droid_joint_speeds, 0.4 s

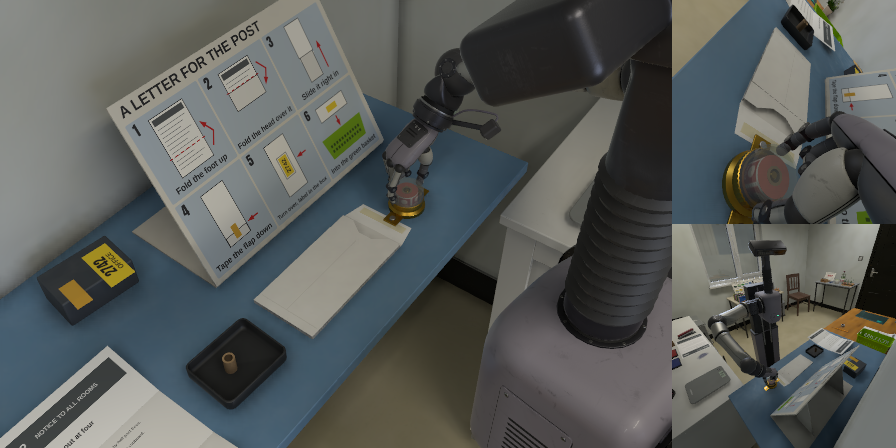R joints 105 65 54 83 140 59 96, 487 -267 37, 0 1 -100, 18 98 1, 31, tips 5 9 104, 15 67 106, 6 37 53, -9 36 47. Torso joints 762. Base. Camera -76 388 846, 52 -46 -72, -69 -72 -4

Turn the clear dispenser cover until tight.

[-0.01, 0.10, 0.06, 0.11, -0.11, -0.12, 0.24, 0.80, 0.005, 0.000, 0.000, -0.001, 0.001, 0.004, 0.000, 0.000, 0.000, 0.000, 0.000, 0.000, -0.002, 0.000, 0.000, 0.000]
